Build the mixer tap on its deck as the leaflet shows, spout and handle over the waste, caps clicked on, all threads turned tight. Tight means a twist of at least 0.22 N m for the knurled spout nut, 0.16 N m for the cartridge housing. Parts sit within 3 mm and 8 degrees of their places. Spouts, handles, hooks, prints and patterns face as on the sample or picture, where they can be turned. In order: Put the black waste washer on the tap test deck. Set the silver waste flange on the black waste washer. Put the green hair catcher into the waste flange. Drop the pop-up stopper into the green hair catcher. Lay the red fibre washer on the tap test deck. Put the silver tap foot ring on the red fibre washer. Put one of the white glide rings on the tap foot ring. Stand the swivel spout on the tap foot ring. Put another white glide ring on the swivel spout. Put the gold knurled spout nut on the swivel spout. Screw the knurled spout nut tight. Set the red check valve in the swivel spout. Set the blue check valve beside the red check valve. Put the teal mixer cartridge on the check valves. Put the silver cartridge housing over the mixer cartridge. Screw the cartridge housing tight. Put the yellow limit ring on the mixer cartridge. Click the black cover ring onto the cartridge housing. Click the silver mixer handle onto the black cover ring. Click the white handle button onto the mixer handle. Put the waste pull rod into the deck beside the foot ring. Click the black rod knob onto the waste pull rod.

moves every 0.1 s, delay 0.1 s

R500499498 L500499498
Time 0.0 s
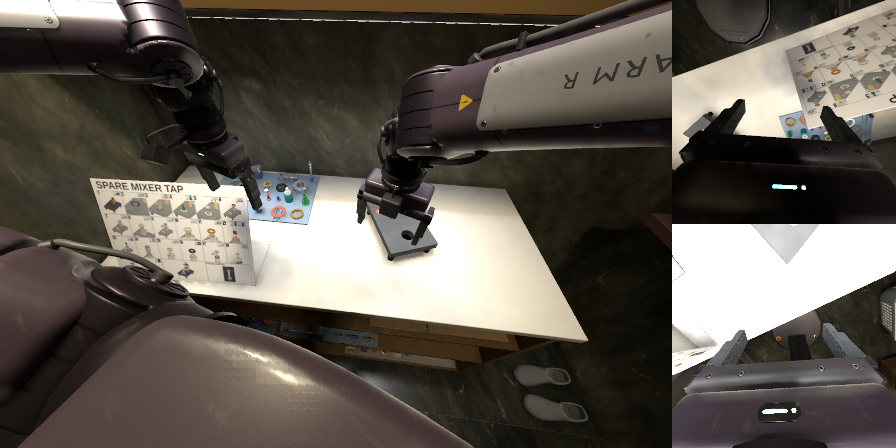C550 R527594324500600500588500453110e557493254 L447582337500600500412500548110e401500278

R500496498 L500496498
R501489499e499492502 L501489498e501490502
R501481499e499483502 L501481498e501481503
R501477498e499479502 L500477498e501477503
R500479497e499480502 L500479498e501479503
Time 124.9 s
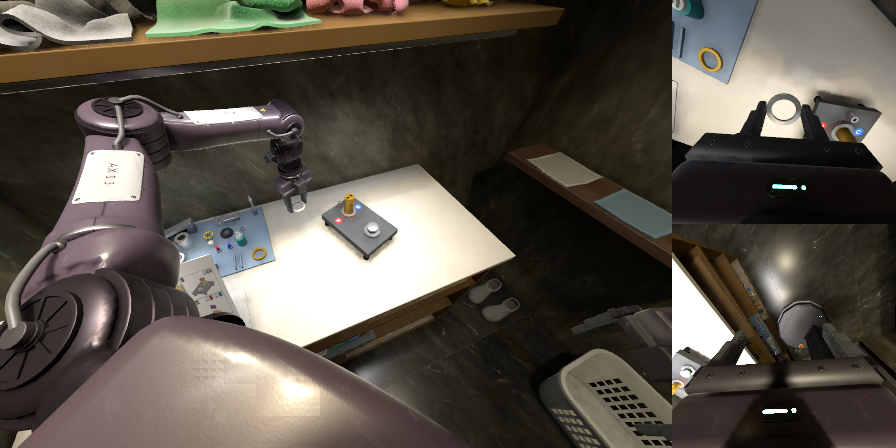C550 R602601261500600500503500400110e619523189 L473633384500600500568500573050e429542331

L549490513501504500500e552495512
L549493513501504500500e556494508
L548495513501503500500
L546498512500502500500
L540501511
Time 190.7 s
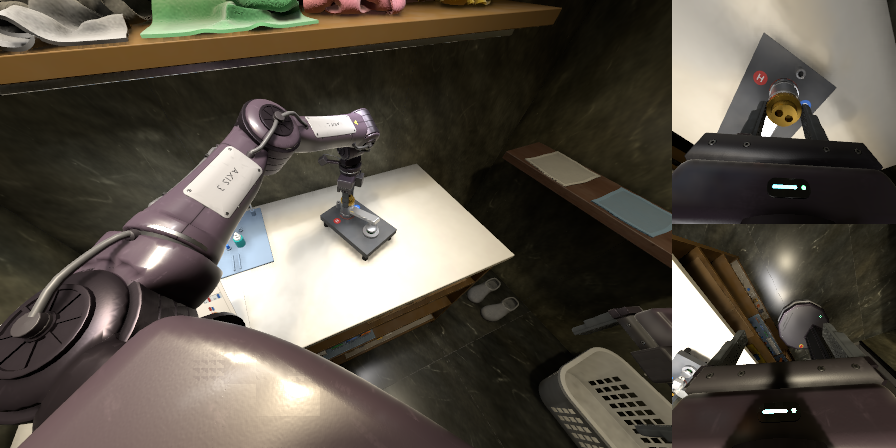C550 R602600261500600500503500400110e619523189 L510639394500600500551500586048e470546333

L498499498499555500500e508506500
L498499498500555500500e506507499
L498499498500555500500
L498499498500555500500e505502497
L498499498500555500500e505506499
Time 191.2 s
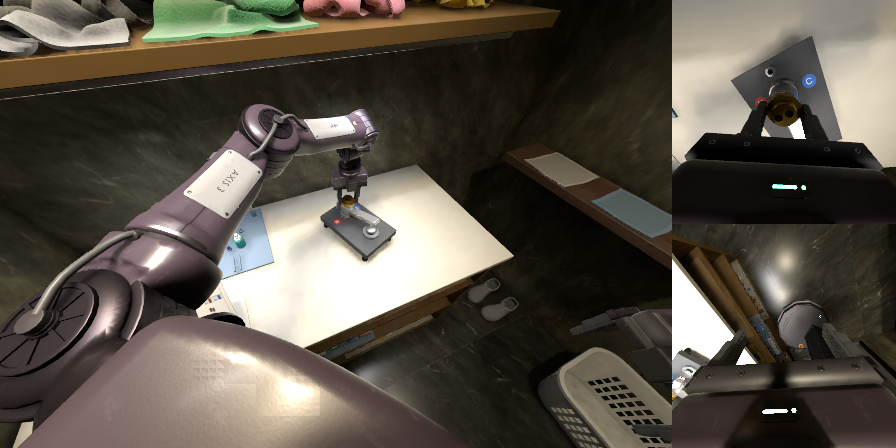C550 R602602261500600500503500400110e619523189 L510642394500600500600500510048e470548333

L498499498500554500500
L499499498500554500500e506502499
L499499498500555500500e507505498
L499499498500555500500e506504500
L499499498500555500500e506503499
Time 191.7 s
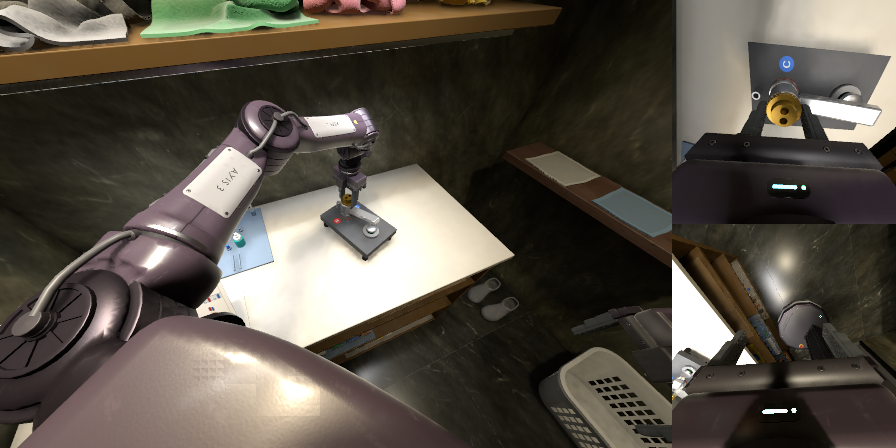C550 R602601261500600500503500400110e619523189 L511641394500600500551500414048e470548333

L498499498500555500500e505505499
L499499498500555500500
L499499498500554500500
L499499498500555500500
L499499498500553500500
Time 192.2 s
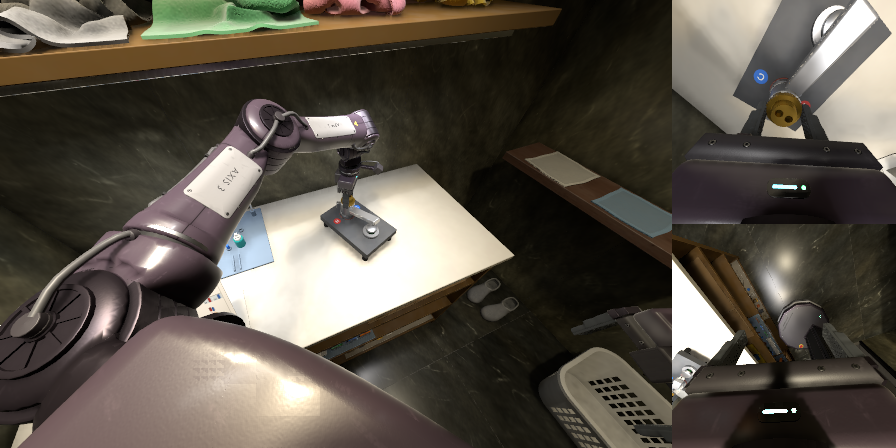C550 R602601261500600500503500400110e619523189 L511641394500600500452500412048e471545333

L499499498500536500500
L499499498500514500500
hold
hold
L499499498499500500510
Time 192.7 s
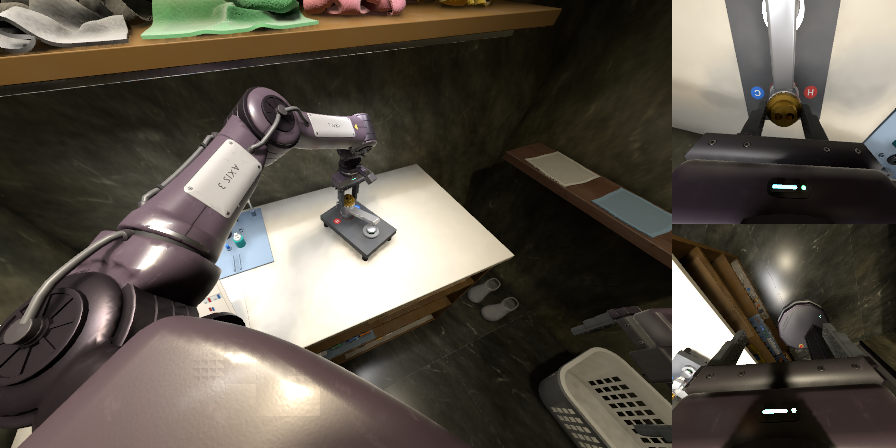C550 R602601261500600500503500400110e619523189 L510641394500600500420500440048e471542333

hold
L499499498500500500500
hold
hold
hold
L497500498500492500500
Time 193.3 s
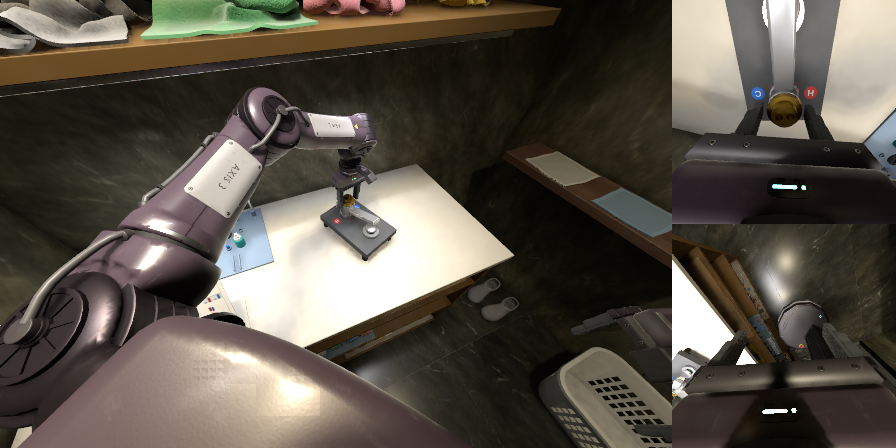C550 R602601261500600500503500400110e619523189 L511641394500600500420500440058e471543333

L498500498500472500500
L498499499500455500500
L498499499500449500500
L498499499500448500500
L498500498500448500500
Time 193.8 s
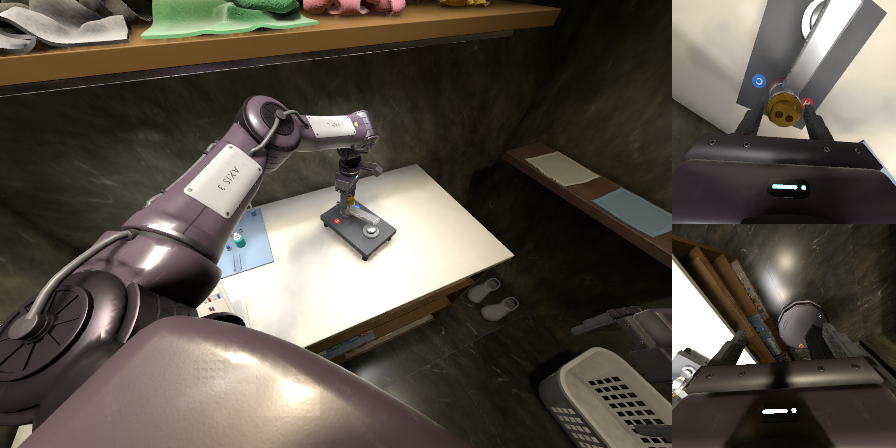C550 R602601261500600500503500400110e619523189 L511641394500600500465500406058e471546333

L498500498500448500500
L498499498500449500500
L498499497500449500500
L498500497500448500500
L498500498500448500500e506506497
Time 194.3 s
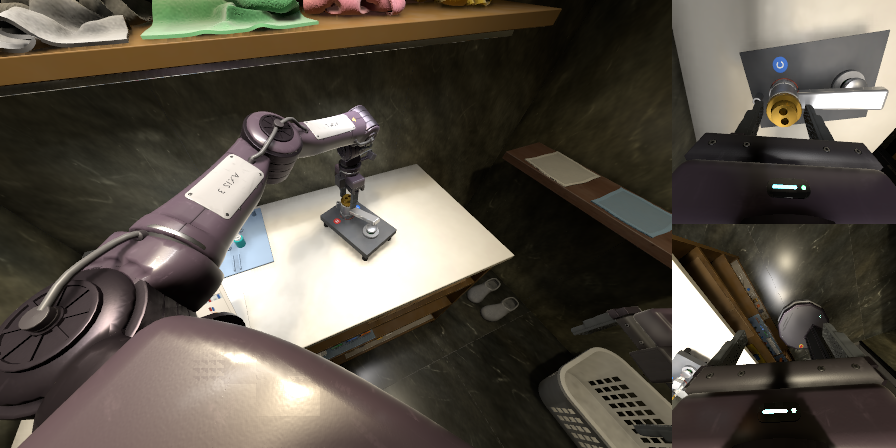C550 R602601261500600500503500400110e619523189 L511641394500600500558500419058e471552333

L498499498500449500500
L499498498501449500500e504502499
L498500497500448500500e504501499
L498500497500448500500e505501499
L498499498500448500500e506502499
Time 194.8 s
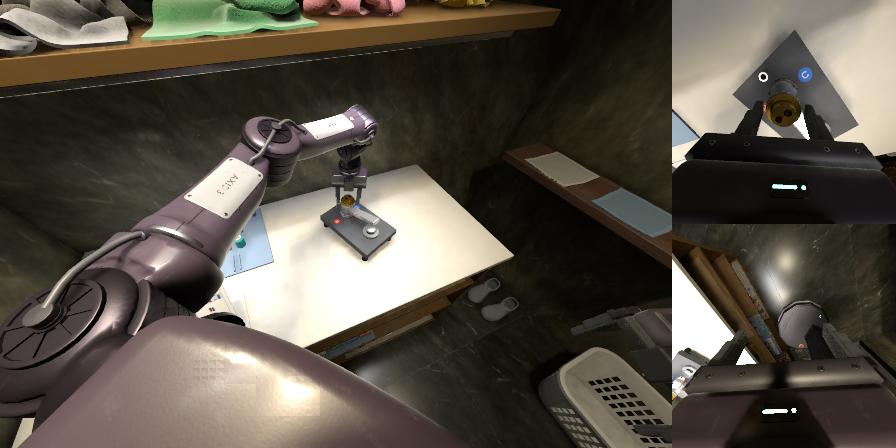C550 R602601261500600500503500400110e619523189 L510641394500600500600500503058e471553333

L499498498500448500500
L499499497500449500500e506504498
L498500497500449500500e504501499
L497499498500448500500e505500499
L497499498500448500500
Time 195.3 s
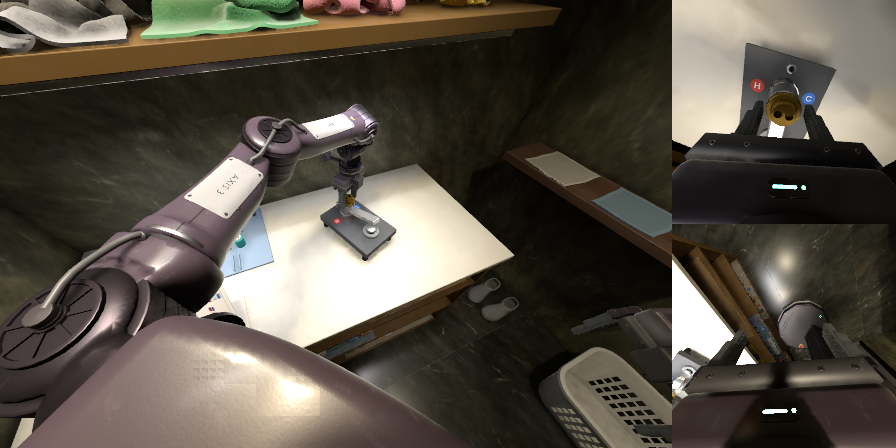C550 R602601261500600500503500400110e619523189 L511641394500600500545500590058e471553333

L498499497500448500500e506503499
L498500497500448500500e506501499
L498499498500448500500e505501498
L498500497500457500500
L498499497500477500500
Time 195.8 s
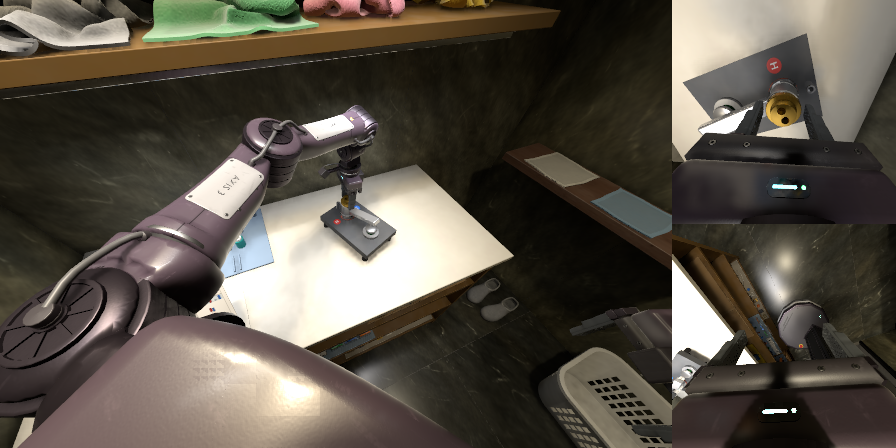C550 R602601261500600500503500400110e619523189 L510641394500600500451500587058e471553333

L498499498500493500500
hold
L498499497500500500460
L498499497500500500460
L498499498500500500460
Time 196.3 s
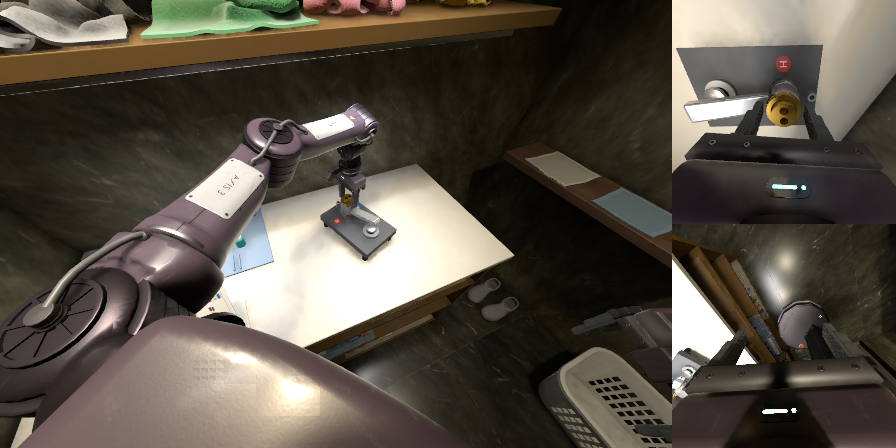C550 R602601261500600500503500400110e619523189 L510641394500600500441500580058e471553333

L498499498500500500460
L498499498500500500490
L498499498500500500490
L498499498500500500490
hold
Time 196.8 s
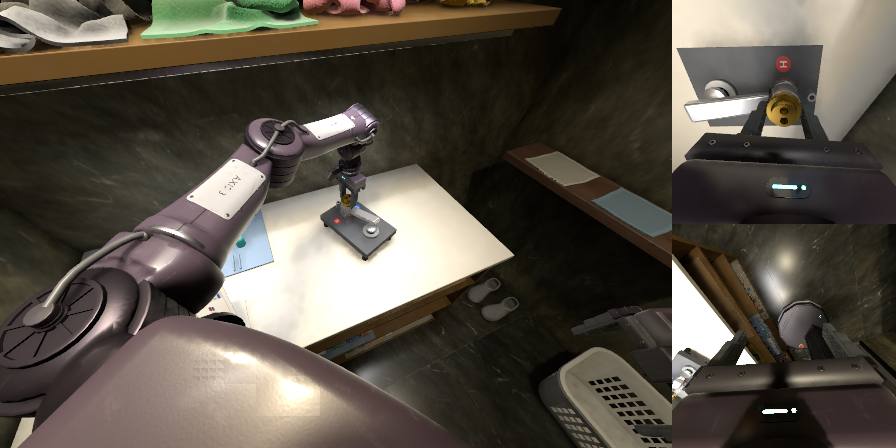C550 R602601261500600500503500400110e619523189 L510640394500600500441500580048e472554333

hold
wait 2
L498499498500521499500
L498499498500542499500e500492500
L498499498500550500500
L498499498500550500500
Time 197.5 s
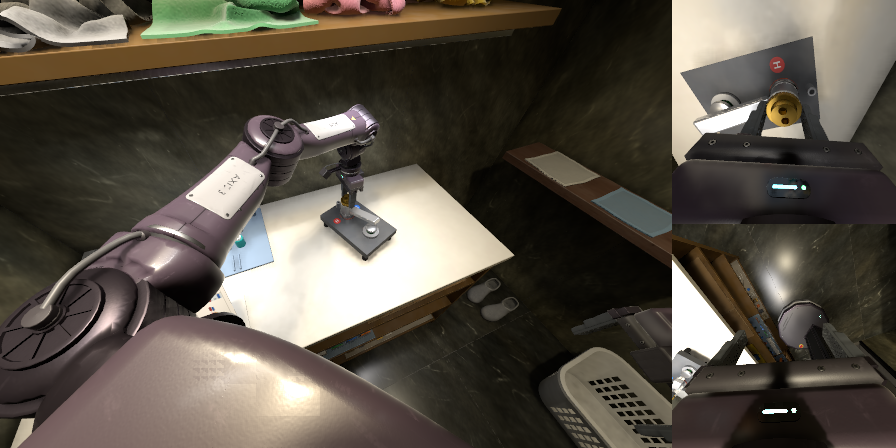C550 R602601261500600500503500400110e619523189 L511641394500600500477500597048e471551333

L498499498500550500500
L498500498500550500500
L498500498500549500500e504501500
L498500498500550500500
L498500498500550500500e504504499
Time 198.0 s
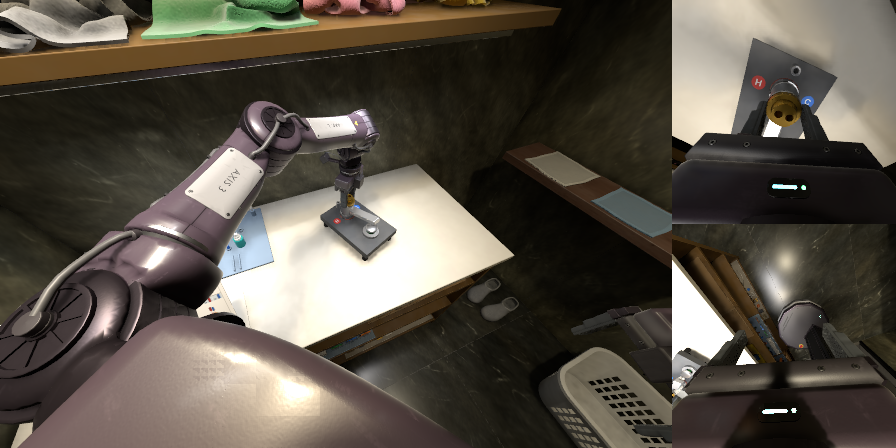C550 R602601261500600500503500400110e619523189 L511640394500600500558500582048e471548333

L498500498500550500500
L498500498500550499500e503505500
Re500497503 L498500499500550500500
L498500499500550500500e505505498
L499500498500550500500
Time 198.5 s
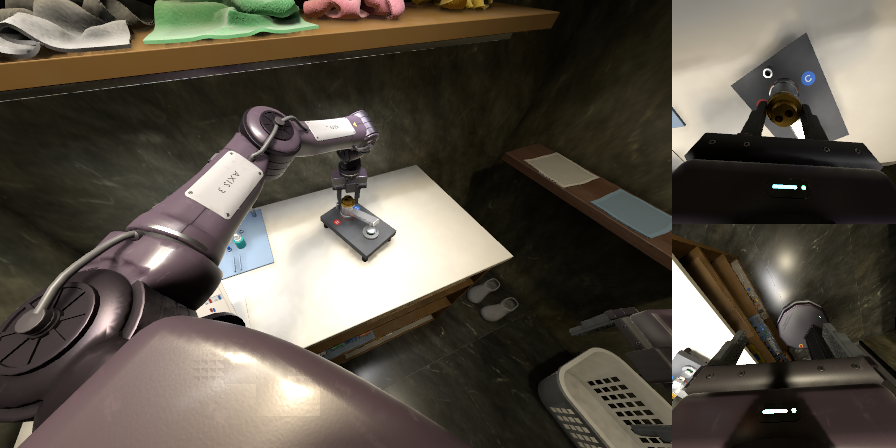C550 R602602261500600500503500400110e619523189 L511641394500600500600500491048e471548333

L498500498500550500500e504504499
L498500498500550500500
L498500498499550500500e506503500
L498500498500548500500e505506499
L498500498500537500500
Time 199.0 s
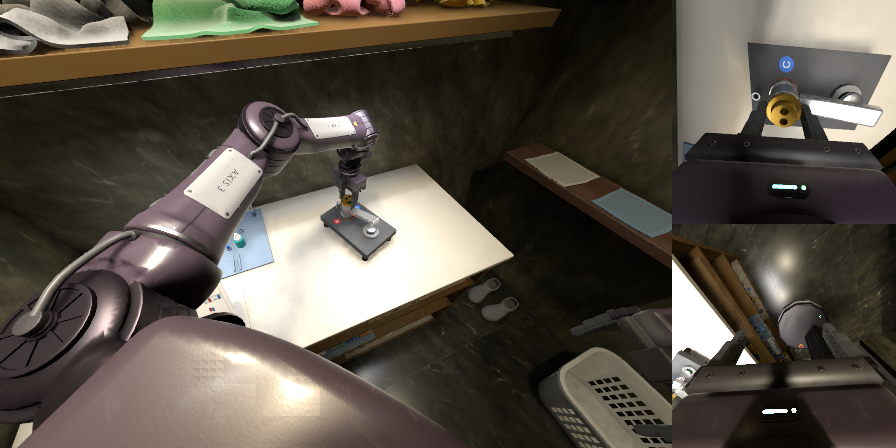C550 R602601261500600500503500400110e619522189 L510640394500600500552500414048e470547334

L498499498500525500500
L498499498500520500500e504504500
L498499498500519500500
L498499498500519500500
L498499498500519500500e506505499
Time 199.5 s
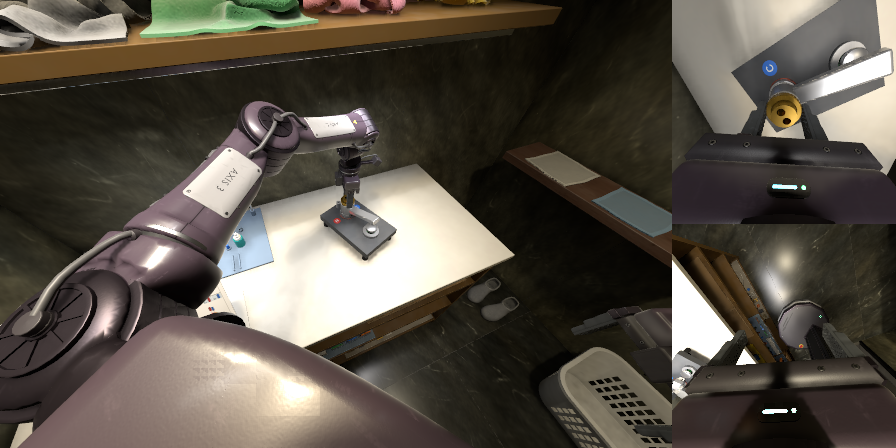C550 R602601261500600500503500400110e619523189 L510640394500600500508500400048e470547333

L498499498500519500500
L498499498500519500500
L498499498500520500500
L498499498500519500500
L498499498500519500500
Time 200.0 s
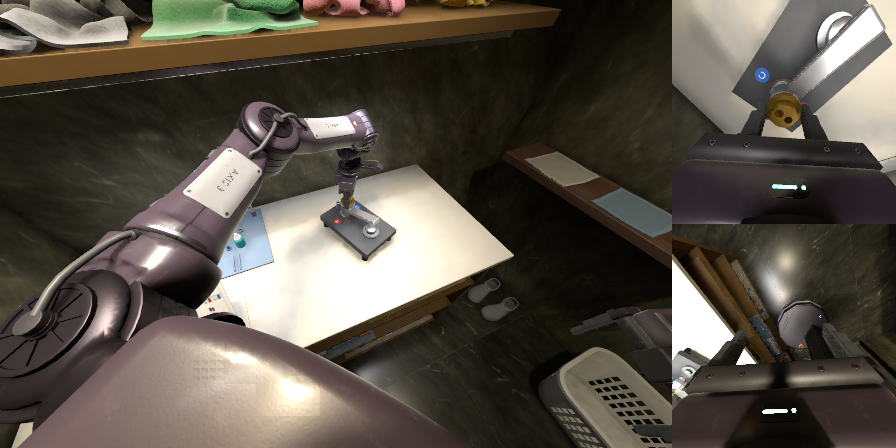C550 R602602261500600500503500400110e619523189 L510641394500600500471500404048e470547333

L498499498500519500500
L498499498500519500500
L498499498500519500500e506504497
L498499498500519500500
L498499498500520500500
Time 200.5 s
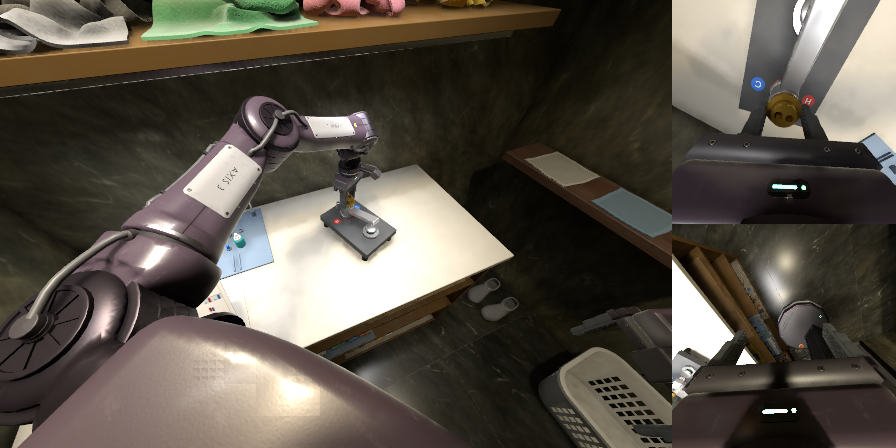C550 R602602261500600500503500400110e619523189 L510642394500600500440500420048e470547333

L498499498500520500500
L499499498500519500500
L499499498500493500500
hold
hold
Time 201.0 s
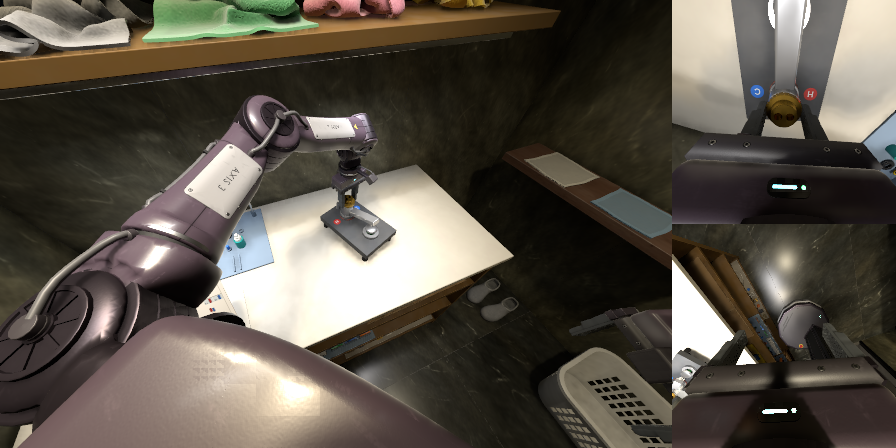C550 R602602261500600500503500400110e619523189 L511642394500600500427500431048e471546333

hold
hold
L498499498500498500511
hold
hold
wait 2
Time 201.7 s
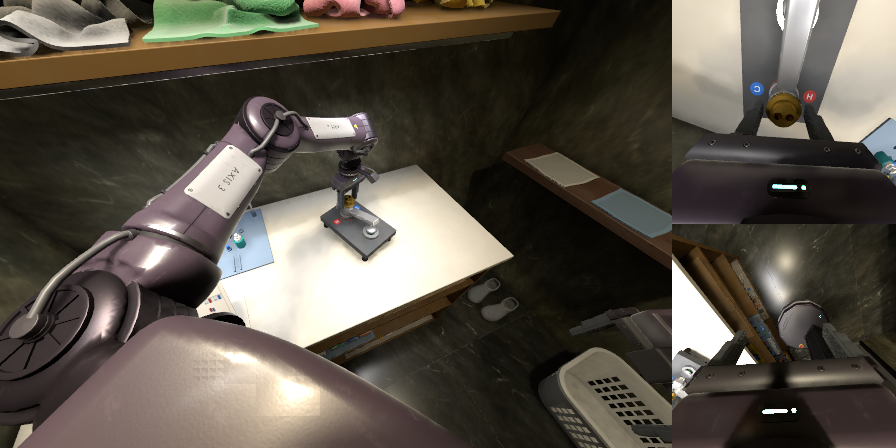C550 R602602261500600500503500400110e619523189 L510642394500600500431500428059e470546333

hold
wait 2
L499486499
L497474498
L490474496500496499500
L482482493500492500464
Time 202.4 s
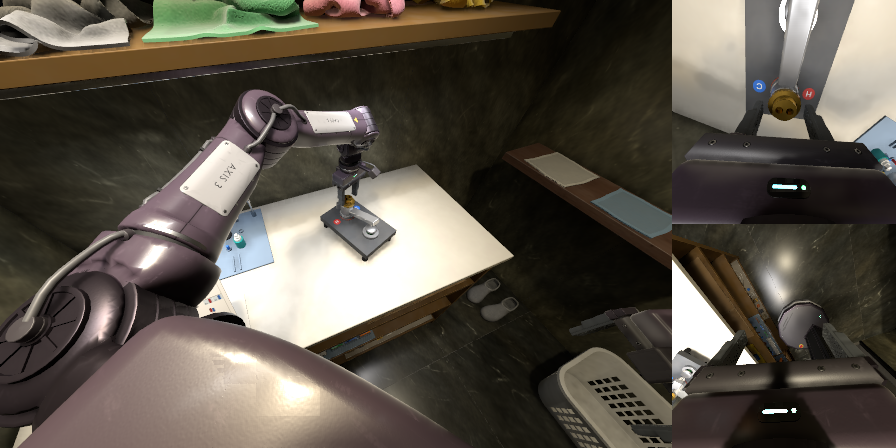C550 R602602261500600500503500400110e619523189 L510636394500600500432500427059e469542333

L473489491500488500500
L466495489500485500500
L461499488499483500500
L460501487499483500500
L459503487500482500500
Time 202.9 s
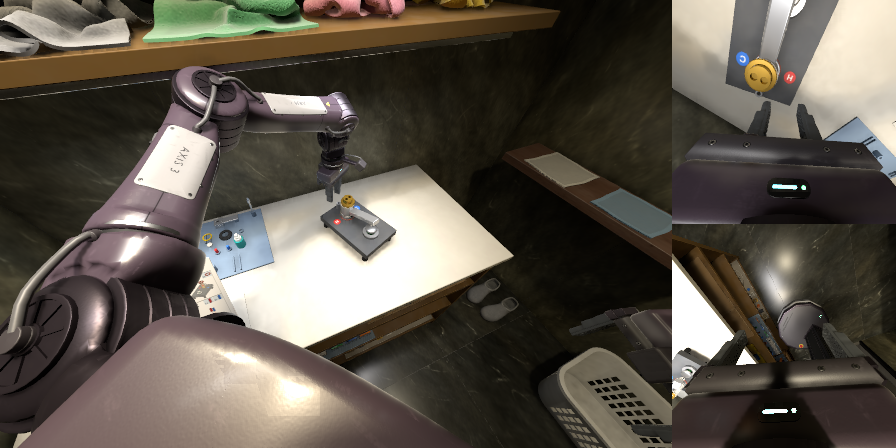C550 R602602261500600500503500400110e619523189 L494631389500600500454500411024e446536334

L459505487500482500500
L458507487500483500500
L458508486500483500500
L458508486500482500500
L458508486500482500500
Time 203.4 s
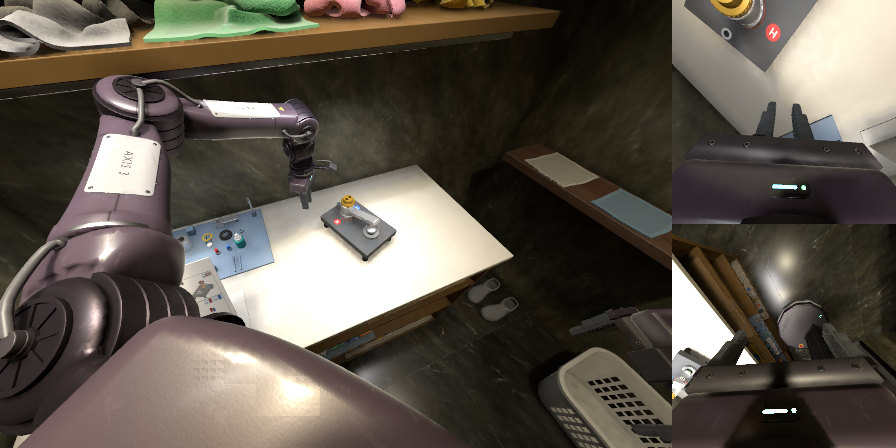C550 R602602261500600500503500400110e619523189 L473635383500600501482501402023e427538330

L457509486500483500500
L457509486500483500500
L458508487500482500500
L459508487500482500500
L459509486500483500500
